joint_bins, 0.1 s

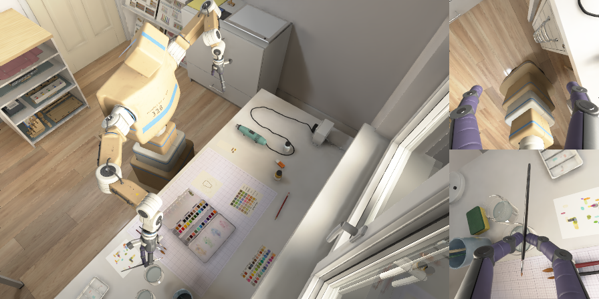R joints 115 61 -118 61 -84 -21 -58, 397 -709 137, 3 -56 -83, -81 47 -34, 2, tips 0 -9 146, 0 9 146. L joints 150 58 -125 141 -79 29 -53, 264 344 176, 0 0 -100, 77 -64 0, 126, tips 0 75 146, 0 -74 147. Torso joints 394. Base. Camera 775 -842 1406, -19 51 -84, 92 39 2

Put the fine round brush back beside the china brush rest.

137 130 118 139 129 136 148 0 128 128 128 128 128 128 129 128 128 128 128 129 128 255 128 128 128 128 128 128 127 128 128 128
